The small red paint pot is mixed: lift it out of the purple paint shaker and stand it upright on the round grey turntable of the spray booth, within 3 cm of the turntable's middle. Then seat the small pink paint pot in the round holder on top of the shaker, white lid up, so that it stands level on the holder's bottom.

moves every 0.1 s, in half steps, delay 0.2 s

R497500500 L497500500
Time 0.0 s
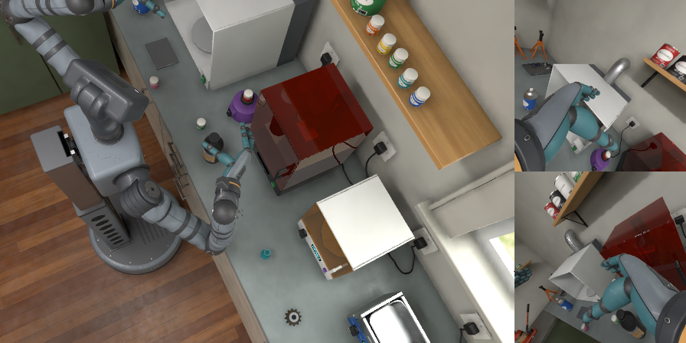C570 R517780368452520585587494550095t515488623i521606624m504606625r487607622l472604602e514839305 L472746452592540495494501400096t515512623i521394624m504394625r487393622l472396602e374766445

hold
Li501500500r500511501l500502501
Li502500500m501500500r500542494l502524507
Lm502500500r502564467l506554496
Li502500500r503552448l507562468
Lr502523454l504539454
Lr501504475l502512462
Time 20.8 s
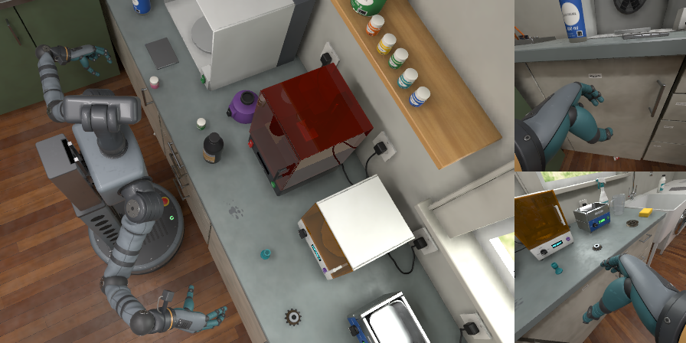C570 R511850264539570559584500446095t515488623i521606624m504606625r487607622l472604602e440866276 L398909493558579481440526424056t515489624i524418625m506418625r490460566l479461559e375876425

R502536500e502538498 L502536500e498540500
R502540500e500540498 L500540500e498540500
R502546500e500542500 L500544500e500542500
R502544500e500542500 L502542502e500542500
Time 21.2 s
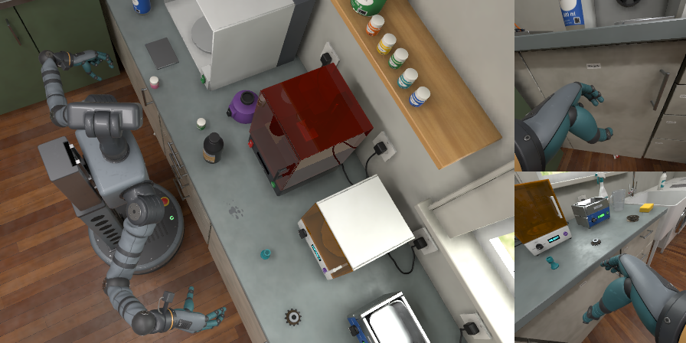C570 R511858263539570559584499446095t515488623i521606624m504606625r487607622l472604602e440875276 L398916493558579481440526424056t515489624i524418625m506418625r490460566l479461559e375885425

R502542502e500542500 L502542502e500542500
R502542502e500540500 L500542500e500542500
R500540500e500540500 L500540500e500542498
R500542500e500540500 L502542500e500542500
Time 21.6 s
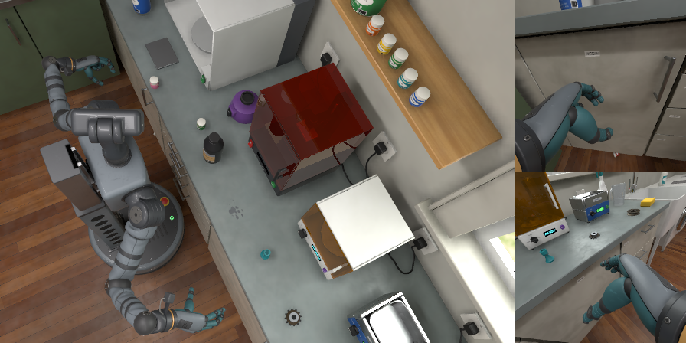C570 R511868264539570559584500446095t515488623i521606624m504606625r487607622l472604602e440885276 L398927493558579481440526424056t515489624i524418625m506418625r490460566l479461559e375895425

R502542500e500540500 L502542500e500542500
R502540500e502540498 L502540500e500542500
R502542500e502542500 L500542500e500542500
R502542500e500540500 L500542500e500542500
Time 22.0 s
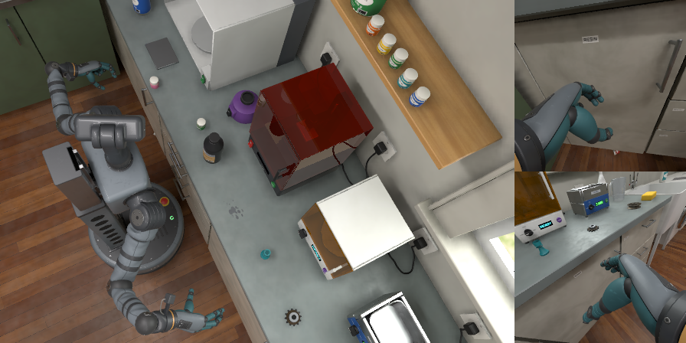C570 R511877263539570559584500446095t515488623i521606624m504606625r487607622l472604602e440894276 L398936493558579481440526424056t515489624i524418625m506418625r490460566l479461559e375904425

R502540500e500540498 L502540500e500540500
R502542500e500540500 L502540500e500540500
R502542500e500540500 L500540500e500540500
R500542502e500540500 L500542500e500540500
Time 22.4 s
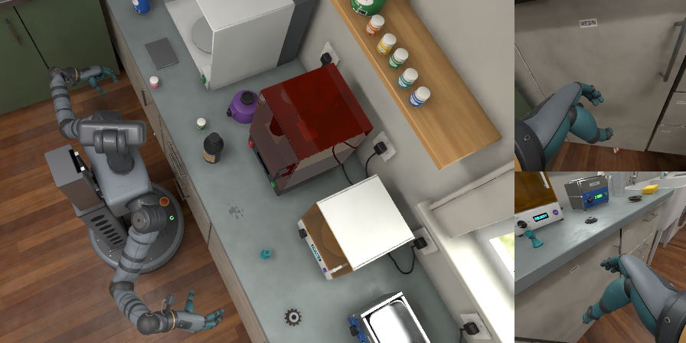C570 R511887263539570559584500446095t515488623i521606624m504606625r487607622l472604602e440903276 L398945493558579481440526424056t515489624i524418625m506418625r490460566l479461559e375913425

R500538502e500538498 L502538500e500540500
R502540500e500538498 L502538500e500540500
R502540500e500540498 L502540500e500540500
R502540500e502540498 L500542500e500540500
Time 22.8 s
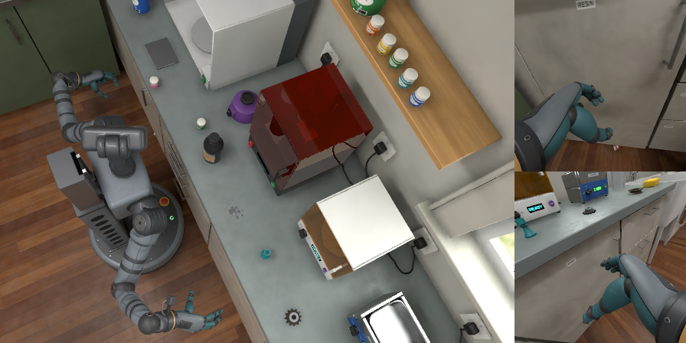C570 R511895264539570559584500446095t515488623i521606624m504606625r487607622l472604602e440912276 L398954493558579481440526424056t515489624i524418625m506418625r490460566l479461559e375922425

R502542500e500540500 L500542500e500540500
R502540500e500540500 L502540502e500540500
R500542500e500540500 L502540502e500540500
R502542500e500540500 L500540500e500540500
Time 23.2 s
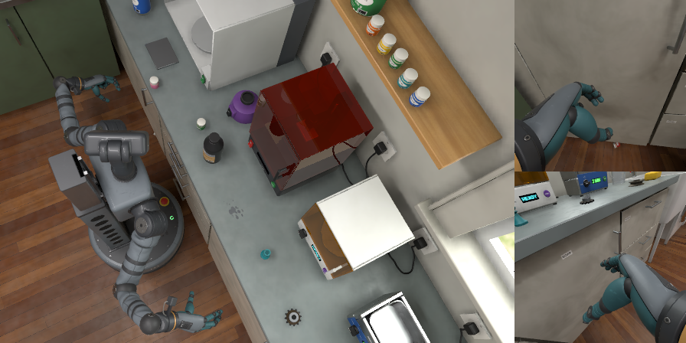C570 R511904263539570559584500446095t515488623i521606624m504606625r487607622l472604602e440920276 L398963493558579481441526424056t515489624i524418625m506418625r490460566l479461559e375931425

R502540500e500540500 L500540500e500540498
R502540500e500540498 L502540500e500540498
R500540500e500540498 L502540500e500542498
R500538500e502538496 L500536500e498542498
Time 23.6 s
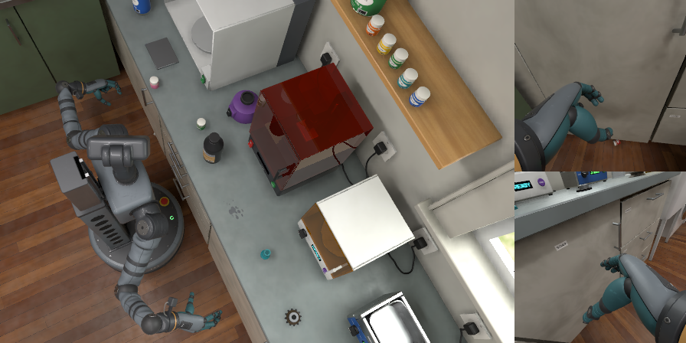C570 R511913263539570559584500446095t515488623i521606624m504606625r487607622l472604602e440929276 L398972493558579481440526424056t515489624i524418625m506418625r490460566l479461559e375940425

R502532502e502534494 L500530500e498540498
R502524502e502526496 L500524500e498530500
R502518500e502518498 L502520500e500520500
R502512500e500512500 L502512500e500512500
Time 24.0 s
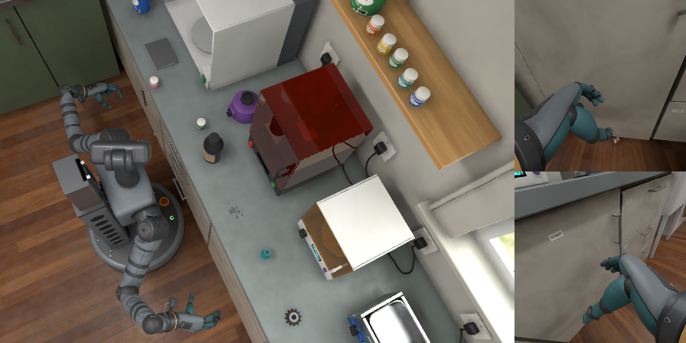C570 R511919264539571559584500446095t515488623i521606624m504606625r487607622l472604602e440937275 L398977493558579481441526424056t515489624i524418625m506418625r490460566l479461559e375948425

R502508500 L502506500
hold
R500502500 L500502500
hold
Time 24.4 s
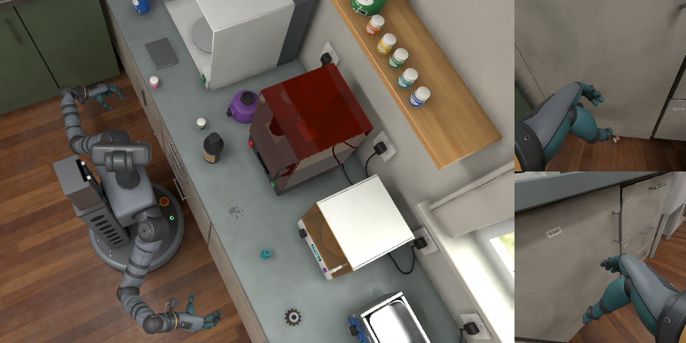C570 R511920263539570559584500446095t515488623i521606624m504606625r487607622l472604602e440938275 L398979493558579481440526424056t515489624i524418625m506418625r490460566l479461559e375949425

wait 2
R502504500 L502504500
R502512500e500510500 L502512500e500512500
R502522500e500520498 L500522500e500522500
R500528500e502528498 L500528500e500530500
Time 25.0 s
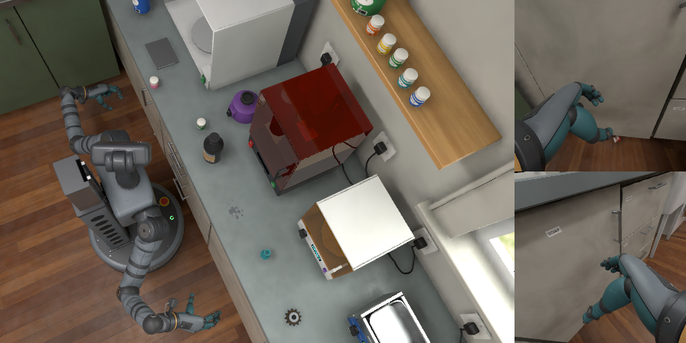C570 R511922263539570559584500446095t515488623i521606624m504606625r487607622l472604602e440939275 L398981493558579481440526424056t515489624i524418625m506418625r490460566l479461559e375950425

R500534500e502534498 L500534500e500534500
R502544500e500542502 L502542500e500540500
R502550500e498546504 L502550500e502542500
R502550502e498546504 L500550502e502542500
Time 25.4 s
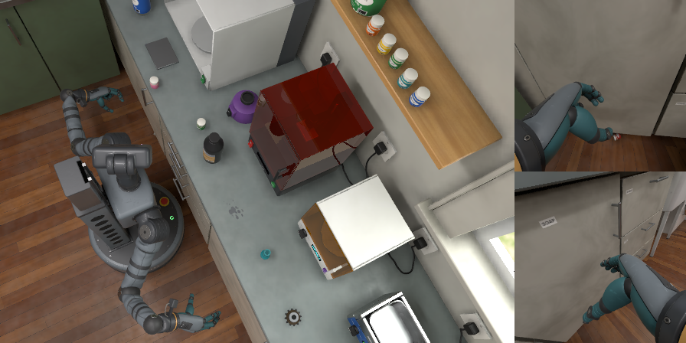C570 R511929263539570559584500446095t515488623i521606624m504606625r487607622l472604602e440947275 L398988493558579481440526424056t515489624i524418625m506418625r490460566l479461559e375958425

R502548502e500544502 L500546502e502542500
R500544500e500542500 L500542500e500542500
R500540500e500540498 L500540500e500542498
R500544500e500542500 L500544500e500542500
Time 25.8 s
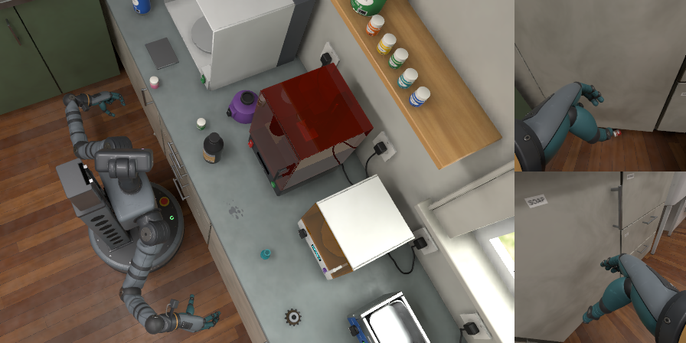C570 R511940264539570559584500446095t515488623i521606624m504606625r487607622l472604602e440957276 L398998493558579481440526424056t515489624i524418625m506418625r490460566l479461559e375967425

R502542500e500540500 L500542500e500542500
R502542500e500540500 L502542500e500542500
R502540500e502540498 L502540500e500542498
R500542500e502542500 L500542500e500542500
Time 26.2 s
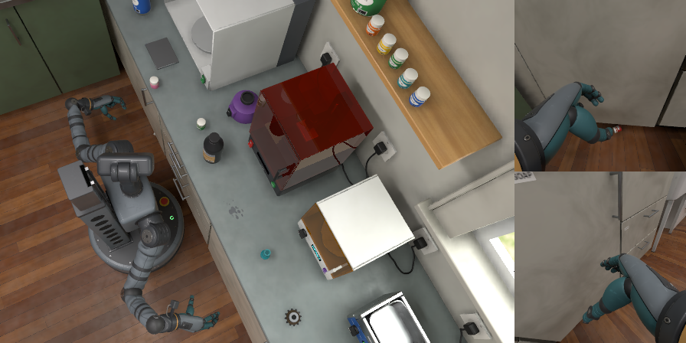C570 R511949264539570559584500446095t515488623i521606624m504606625r487607622l472604602e440966276 L398999493558579481440526424056t515489624i524418625m506418625r490460566l479461559e375977425

R500540500e500540500 L500540500e500540500
R500540500e500538498 L500538500e500540500
R502542500e500540500 L500540500e500542500
R502544500e500542500 L500544500e500542500
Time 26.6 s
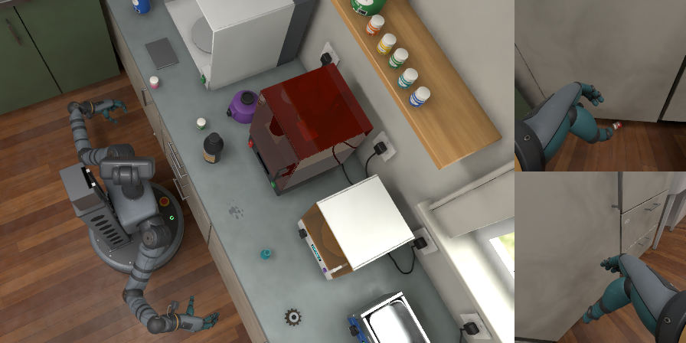C570 R511958263539570559584500446095t515488623i521606624m504606625r487607622l472604602e440975276 L398999493558579481440526424056t515489624i524418625m506418625r490460566l479461559e375986425

R502542500e500540500 L502542500e500542500
R500542500e500540500 L502542500e500540500
R500538500e500538498 L500538500e500540500
R500540500e500540498 L500540500e500540500
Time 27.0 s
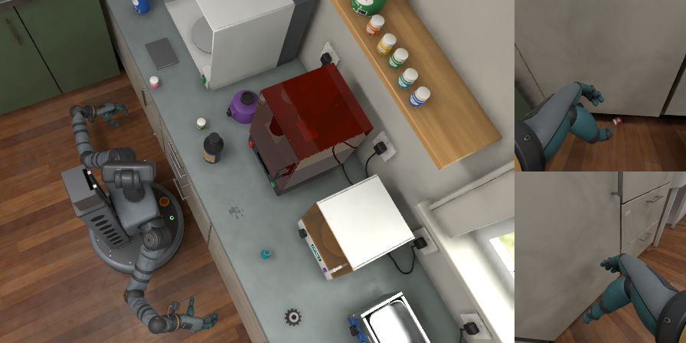C570 R511968263539570559584500446095t515488623i521606624m504606625r487607622l472604602e440985276 L399999493558579481440526424056t515489624i524418625m506418625r490460566l479461559e375995425

R502540502e502540498 L500540500e500540500
R502544502e500542500 L500542500e500540500
R502542500e500540500 L500540500e500540500
R500540500e500540500 L500540500e500540500
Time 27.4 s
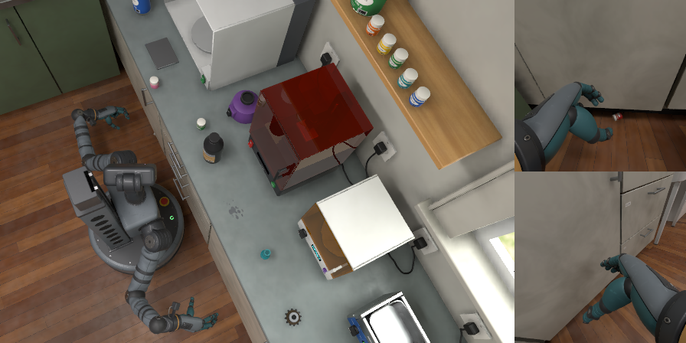C570 R511976264539570559584500446095t515488623i521606624m504606625r487607622l472604602e440994276 L398999493558579481440526424056t515489624i524418625m506418625r490460566l479461559e375999425

R500540500e500540500 L500542500e500540500
R500542500e500540500 L500542500e500540500
R500540500e500538498 L502538502e500540500
R502538500e502538496 L502536502e498540500
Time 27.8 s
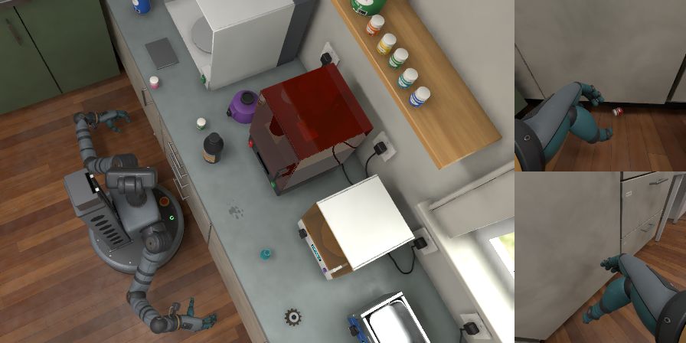C570 R511985264539570559584500446095t515488623i521606624m504606625r487607622l472604602e440999276 L398999493558579481440526424056t515489624i524418625m506418625r490460566l479461559e375999425

R502532500e502534494 L500532500e498540498
R500524500e502528494 L500524500e498534498
R500516500e502518496 L500516500e498520498
L500508500
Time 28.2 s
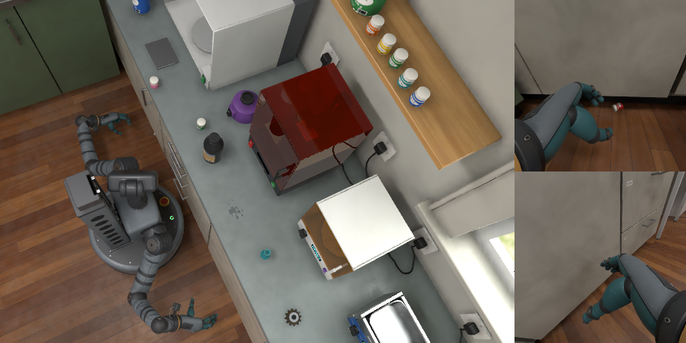C570 R511992263539571559584500446095t515488623i521606624m504606625r487607622l472604602e440999275 L398999493558579481441526424056t515489624i524418625m506418625r490460566l479461559e375999425

hold
hold
hold
L514520505500496494500t500495500i500505500m500504500
L530542511501492488500m500505500
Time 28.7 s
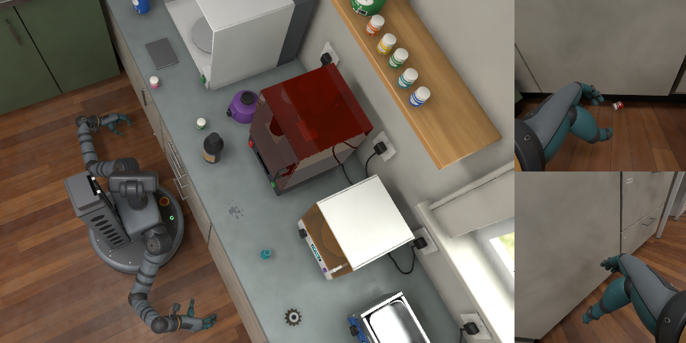C570 R511993263539570559584500446095t515488623i521606624m504606625r487607622l472604602e440999275 L398999493558579481440526424056t515489624i524418625m506418625r490460566l479461559e374999425

L543564518499488482500t500499500i500500501m500500501
L553576522499486478500t500494499i500502500m500502500r500500499
L561578525499484476500t500499500i500501500r500501500
R500502500 L565572525499484478500t500496500i500503500m500503500r500500499
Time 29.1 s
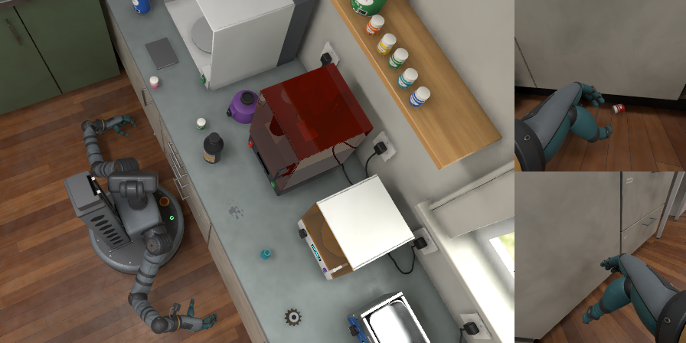C570 R511993263539570559584500446095t515488623i521606624m504606625r487607622l472604602e440999275 L408999497570570486451533419049t515485624i524421626m506420626r490460566l479461559e383999427

L567560527501490486500t500501500i500501500m500501500r500500501
L565544527t500501500
L553528522i500499500
L539516516i500499500
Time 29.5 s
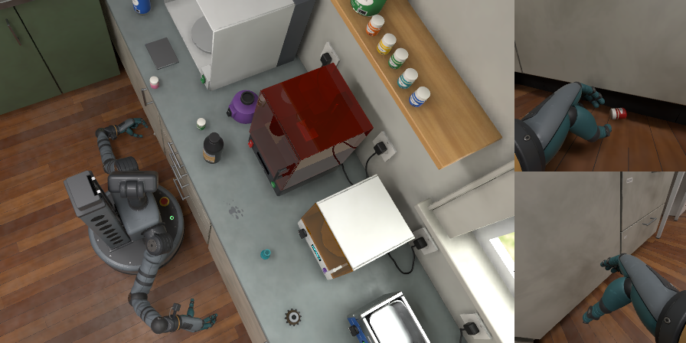C570 R511993263539570559584500446095t515488623i521606624m504606625r487607622l472604602e440999275 L424999504578562491461538416045t515483624i524423625m506423625r490460566l479461559e394999433

L520508507
hold
hold
L500500502500500500500i501500500
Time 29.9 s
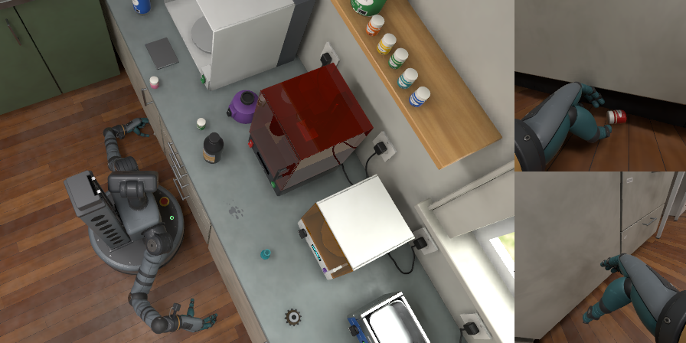C570 R511993264539571559584500446095t515488623i521606624m504606625r487607622l472604602e440999275 L428999505578562492461538416045t515484624i523423625m506423625r490460566l479461559e397999435

L502504502t500495500i500502500m500502500r500500499
L502508502t501490499i500504500m500504499r500500497l500500498
L500512500t501487498i499506499m500506499l501500497
L500512500t500502500i500499500m500500501r500500501l500500501
L504510502t499507501m500498501r500500502l500500502
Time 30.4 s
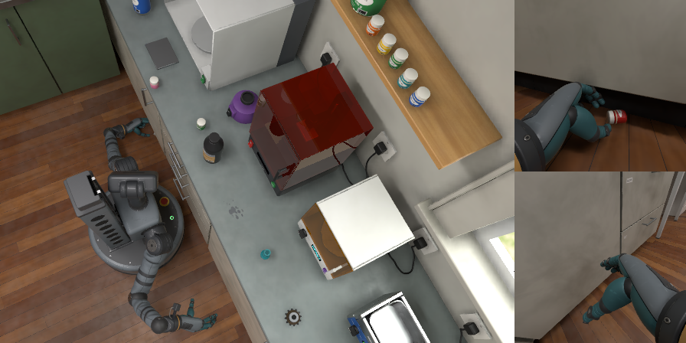C570 R511993263539571559584500446095t515488623i521606624m504606625r487607622l472604602e440999275 L428999505578562492461538416033t516475623i523427625m506426624r490460564l479461558e397999437

L506510502l500500502
L506510502
L506508502500498500500
L508504502
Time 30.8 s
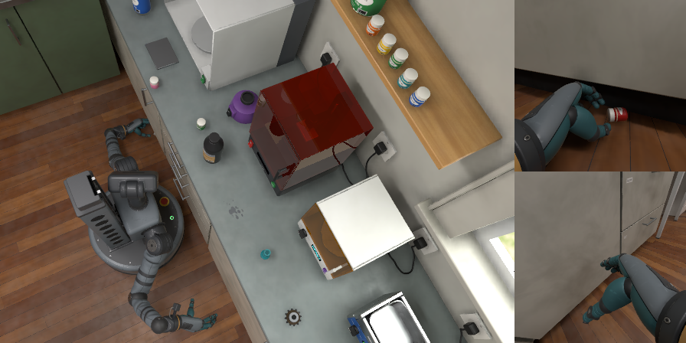C570 R511993263539570559584500446095t515488623i521606624m504606625r487607622l472604602e440999275 L429999506578562492461538416042t515481624i523424625m506425626r490460566l478461559e398999439

L510504502
L512504503
L510504500
L510502498
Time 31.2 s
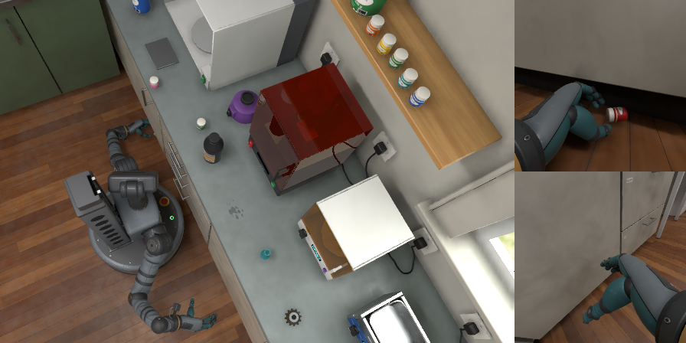C570 R511993263539571559584500446095t515488623i521606624m504606625r487607622l472604602e440999275 L431999506578562492462538416042t515482624i523424625m506424626r490460566l479461559e400999439

L512502497
L512504495
L510504494
L510504494
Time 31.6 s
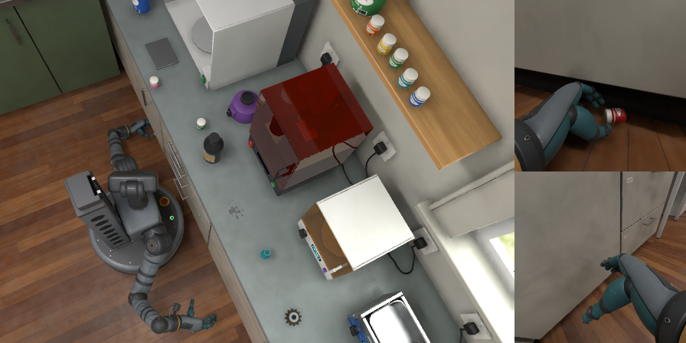C570 R511993263539570559584500446095t515488623i521606624m504606625r487607622l472604602e440999275 L433999506578562492462538416041t515481624i523424625m506424626r490460566l479461559e401999438

L512504493
L512504493t499502500
L510504492t499503500
L508504492
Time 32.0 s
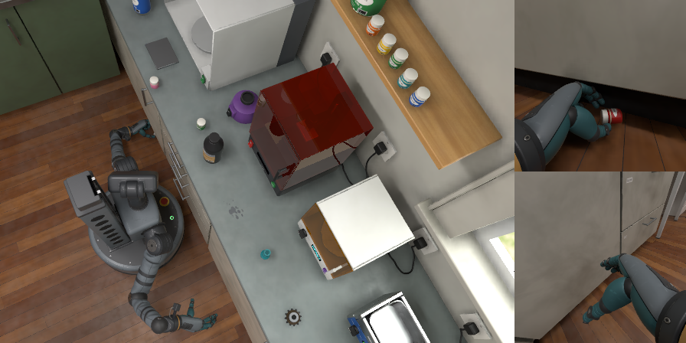C570 R511993263539570559584500446095t515488623i521606624m504606625r487607622l472604602e440999275 L435999505578562492462538416041t515480624i523424625m506424626r490460566l479461559e402999436

hold
L502504496t499504501
Lt499505501
hold
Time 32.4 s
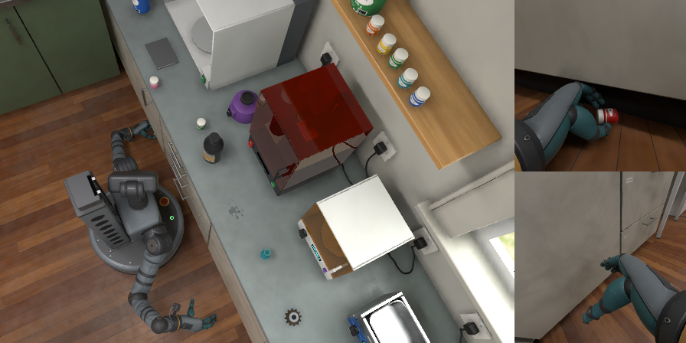C570 R511993263539570559584500446095t515488623i521606624m504606625r487607622l472604602e440999275 L436999504578562492462538416040t515480624i523424625m506424626r490460566l479461559e402999434

Lt499506501
L500502494
L500500492t499507500
L498500494
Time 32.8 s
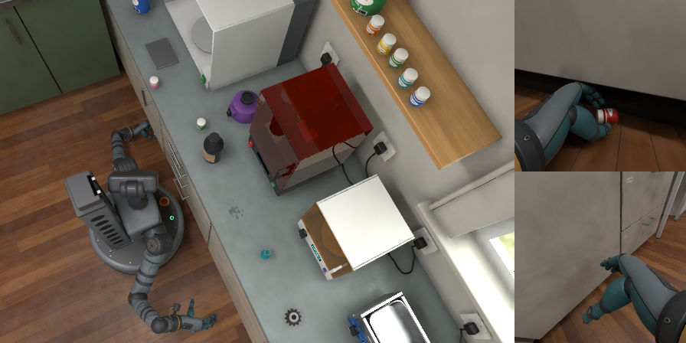C570 R511993263539570559584500446095t515488623i521606624m504606625r487607622l472604602e440999275 L437999504578562492462538416042t515481625i523424625m506424626r490460566l479461559e402999434

hold
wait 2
Lt499496500i500505500m500506500
Lt500489500i500511500m500512500
Lt500488500i500512500m500512500
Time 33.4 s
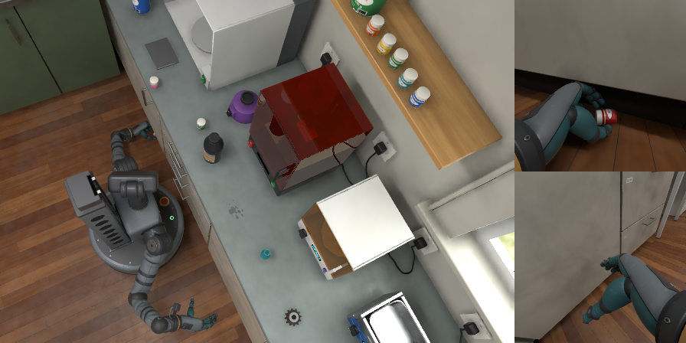C570 R511993263539570559584500446095t515488623i521606624m504606625r487607622l472604602e440999275 L436999503578562492462538416043t515483624i523425625m506425626r490460566l479461559e402999433

Lt500489500i500511500
Lt500502500i500505500m500500499
Lt500496499i500501500m500505498
Lt500487497i499503499m500508497r500500498l500500498
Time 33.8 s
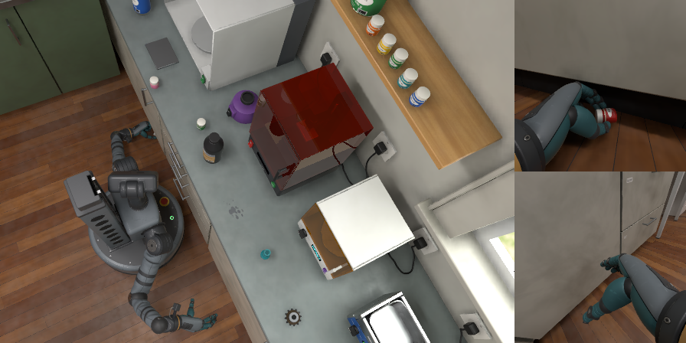C570 R511993263539570559584500446095t515488623i521606624m504606625r487607622l472604602e440999275 L436999503578562492462538416027t515477625i524436626m506433627r490460566l479461559e402999433

Lt501479494i499506497m500511496r500500497l501500497
Lt501483496i499505498m500509497
Li499506498m499510497r500500497l501499497
Lr500500497
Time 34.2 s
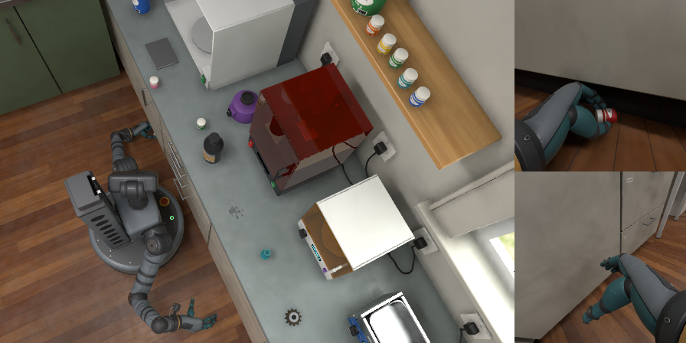C570 R511993263539571559584500446095t515488623i521606624m504606625r487607622l472604602e440999275 L436999503578562492462538416025t516475624i523437625m507433626r490460563l479461557e402999433

Ll500500498
Lt500484496r500500497l500500498
hold
Lr500499497l500499498
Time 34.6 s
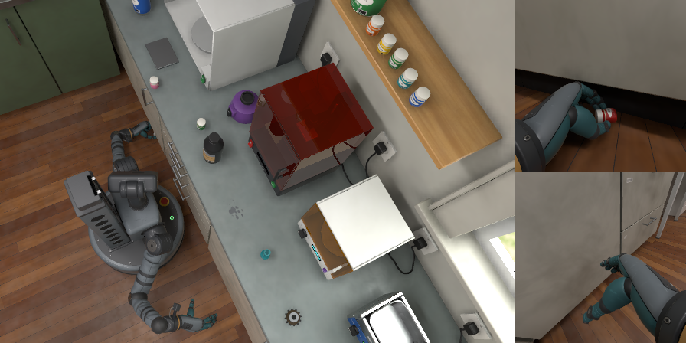C570 R511993263539571559584500446095t515488623i521606624m504606625r487607622l472604602e440999275 L436999503578562492462538416025t516475625i523437625m506434626r490460561l479460555e402999433

L502502500
hold
Lr500499498l500499498
hold
hold
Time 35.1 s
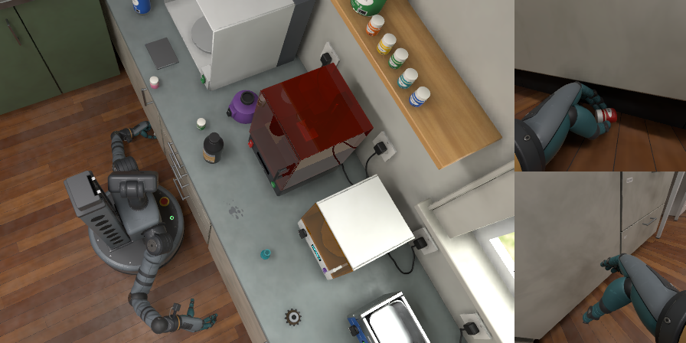C570 R511993263539570559584500446095t515488623i521606624m504606625r487607622l472604602e440999275 L437999503578562492462538416025t516475625i523437625m506434626r490459556l478458551e402999433

Lt499484496r499498499
Le490496500
hold
L498502498t499483496e484496499
L490500494
L478498489t500482495i499507498m500511496
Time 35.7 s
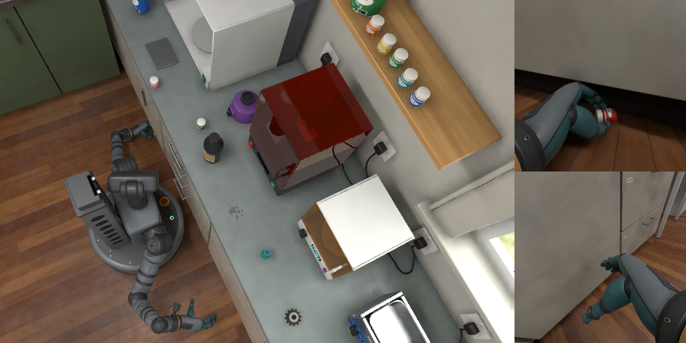C570 R511993263539570559584500446095t515488623i521606624m504606625r487607622l472604602e440999275 L437999503578562492462538416025t516475625i523437625m506434626r490457556l478458551e400999433

L469496483t500481495
L459494478
L447494474
L441484471500502502500t500484496i500505499m500510497
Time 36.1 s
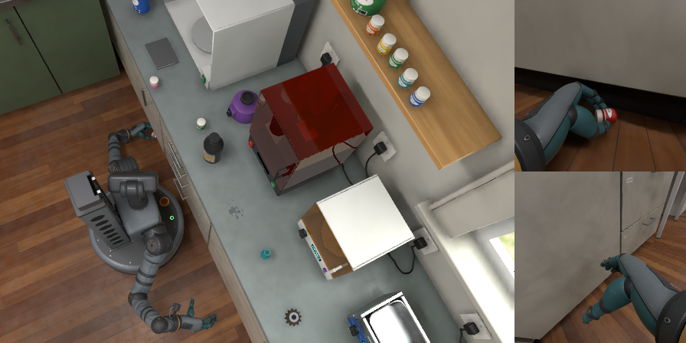C570 R511993263539570559584500446095t515488623i521606624m504606625r487607622l472604602e440999275 L430999499578562492462538416024t515475625i523438625m506433626r490457556l478458551e396999429

L441466471502502506500
L445448473501502512500
L451432478501502516500m500511496
L455422480503504518500t501481495i499506498m500512495
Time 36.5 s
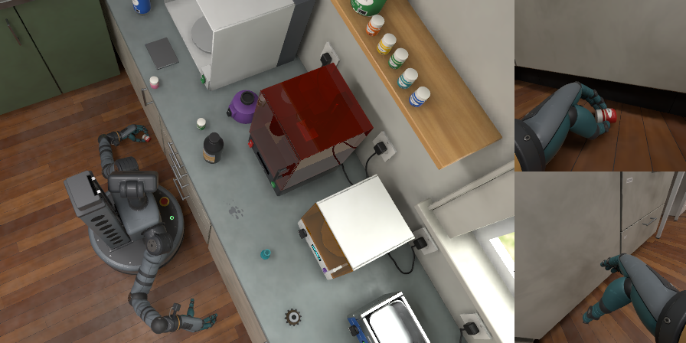C570 R511993263539571559584500446095t515488623i521606624m504606625r487607622l472604602e440999275 L417999493575566492459536416024t515475625i524438625m506433627r490457556l478458551e387999421

L461424480503504518500t501479494i499507497m499513495
L469434485503502514500t501478494
L474450489502502510500
L482468493500502508500t501480494i499506498m500512495
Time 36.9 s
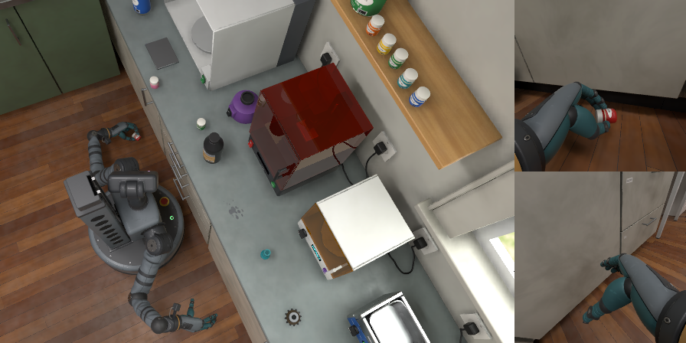C570 R511993263539571559584500446095t515488623i521606624m504606625r487607622l472604602e440999275 L409999489566575492453533418024t515475625i524439625m506434626r490457556l478458551e378999412

L492486498t501485496i499504499m500510496
hold
L502500500t501484496
hold
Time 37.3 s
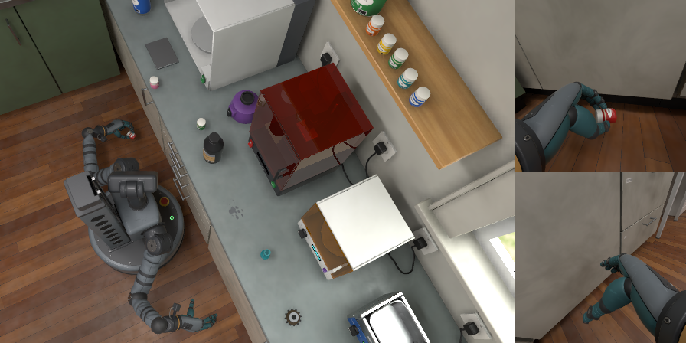C570 R511993263539570559584500446095t515488623i521606624m504606625r487607622l472604602e440999275 L405999488562578492451531418024t515475625i524439625m506434626r490457556l478458551e375999411

L500500500
hold
R502496500 L500496500
R502488500e500488500 L500488500e498486500
R500482502e500480500 L500482500e498476500
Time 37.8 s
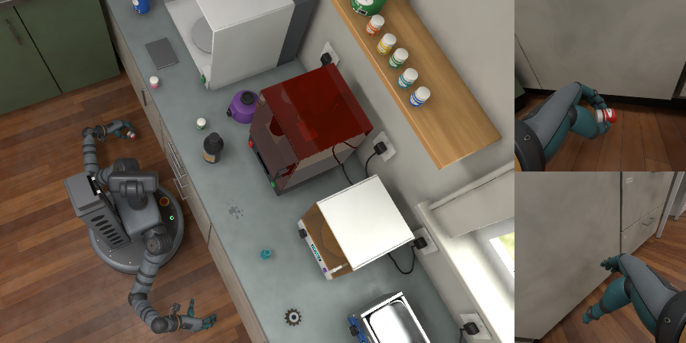C570 R511993263539570559584500446095t515488623i521606624m504606625r487607622l472604602e440999275 L405999488562578492451531418024t515475625i524438625m506434626r490457556l478458551e375999411

R500476502e500474502 L500478500e500472500
R500472500e500470500 L500472500e500470500
R500464500e500464500 L500464500e500464500
R502458500e500458498 L500458500e500460500
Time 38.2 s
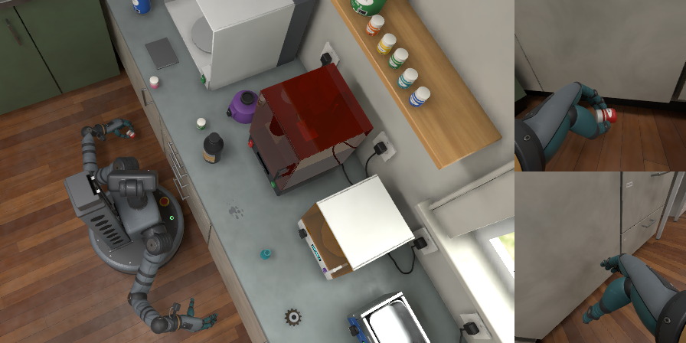C570 R511988264539570559584500446095t515488623i521606624m504606625r487607622l472604602e440999275 L405999488562578492451531418024t515475625i524438625m506434626r490457556l478458551e375999411

R502454500e500454496 L500454500e498458500
R500452500e502454494 L500452500e496458498
R500456500e502458498 L502456500e498460500
R502460500e500458500 L502458500e500460500
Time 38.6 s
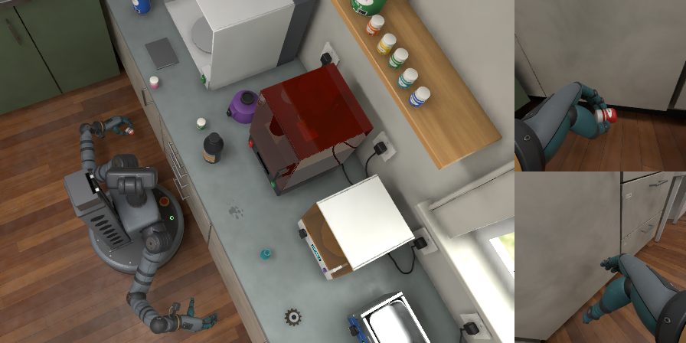C570 R511979263539570559584500446095t515488623i521606624m504606625r487607622l472604602e441996274 L405999488562578492451531418024t515475625i524438625m506434626r490457556l478458551e375999410

R502462502e500460500 L500460500e502460500
R500462502e500460500 L500462500e500460500
R500460500e500460500 L500462500e500460500
R500458500e500458498 L500460500e500460500
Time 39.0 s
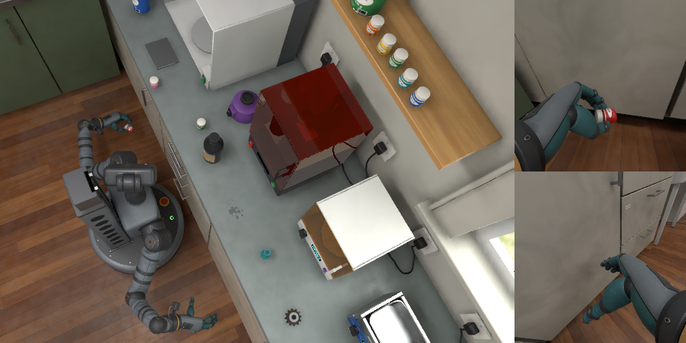C570 R511969264539570559584500446095t515488623i521606624m504606625r487607622l472604602e441987274 L405999488562578492451531418024t515475625i524438625m506434626r490457556l478458551e375999410

R500460500e500460500 L500460502e500460500
R502460500e500460500 L502460502e500460500
R502462500e500460500 L502460500e500460500
R502462502e500462500 L500462500e500460500
